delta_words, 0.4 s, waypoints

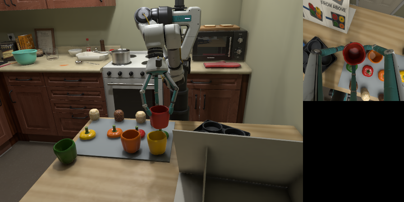R 16 373 739, 4 91 -42, -91 21 36, 72, tips 0 -40 199, 38 22 199, -37 22 199. Base. Camera 544, -2 40 91, 100 4 0

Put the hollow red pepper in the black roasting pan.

R right 166 down 13 near 8 tipaway 1 ccw 21 tipright 1 close 15t500510499i486491498m514492498 B500500500
